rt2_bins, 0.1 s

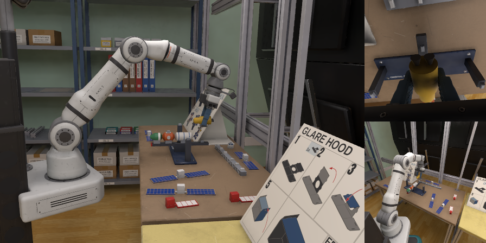R 590 -173 143, -26 13 -96, -50 -87 1, 34. Base. Camera -297 -1170 429, 60 77 -21, 79 -61 2

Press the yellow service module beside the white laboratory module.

0 128 128 117 128 128 128 253 128 128 128
